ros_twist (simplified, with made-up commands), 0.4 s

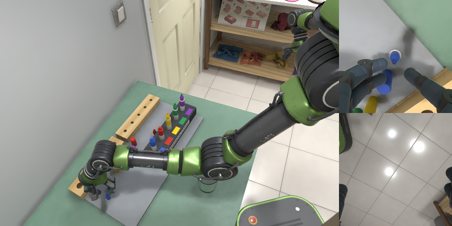R 660 -186 82, 0 0 -100, 100 0 0, 126, tips 0 -75 146, 12 74 147, -12 74 147. L 227 800 69, 0 -3 -100, 3 100 -3, 22, tips 0 20 146, 12 -19 146, -12 -19 147. Base. Camera -204 573 935, 64 -8 -76, -20 -98 -8

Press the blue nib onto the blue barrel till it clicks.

right_twist: {linear: {x: 0.000, y: 0.000, z: 0.000}, angular: {x: 0.00, y: 0.00, z: 0.00}}
right_gripper: {position: 0.126}
right_thumb: {thumb_x: 0.000, thumb_y: 0.000, thumb_z: 0.000}
right_index: {index_x: 0.000, index_y: 0.000, index_z: 0.000}
right_middle: {middle_x: 0.000, middle_y: 0.000, middle_z: 0.000}
left_twist: {linear: {x: 0.001, y: -0.001, z: -0.077}, angular: {x: 0.00, y: 0.00, z: 0.00}}
left_gripper: {position: 0.021}
left_thumb: {thumb_x: 0.000, thumb_y: -0.008, thumb_z: 0.001}
left_index: {index_x: 0.000, index_y: 0.004, index_z: 0.000}
left_middle: {middle_x: 0.000, middle_y: 0.006, middle_z: 0.000}
cmd_vel: {linear: {x: 0.000, y: 0.000}, angular: {z: 0.000}}
